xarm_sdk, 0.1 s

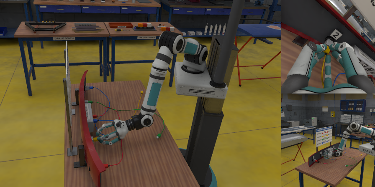R 543 482 82, 89 31 -33, 22 -93 -28, 23, tips 0 -19 147, 18 -6 146, 11 15 147, -12 16 146, -19 -5 146. Base. Camera 313 1441 910, 4 -87 -50, -99 -8 7
arm.set_servo_cartesian([542.6, 481.7, 82.2, -139.9, -64.0, -23.9])
arm.set_gripper_position(123)
arm.move_thumb(0.0, -19.0, 146.6)
arm.move_index(17.8, -6.0, 146.1)
arm.move_middle(11.4, 15.2, 146.8)
arm.move_ring(-12.4, 16.0, 145.6)
arm.move_little(-19.2, -5.0, 145.8)
base.move(0.0, 0.0, 0.0)

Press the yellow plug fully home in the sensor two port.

arm.set_servo_cartesian([557.6, 487.4, 86.4, -136.6, -64.9, -27.0])
arm.move_thumb(0.0, -19.3, 147.3)
arm.move_index(17.7, -6.2, 146.3)
arm.move_middle(11.6, 15.3, 146.8)
arm.move_ring(-11.5, 16.3, 147.4)
arm.move_little(-18.5, -6.3, 147.4)
base.move(0.1, 0.0, 0.0)
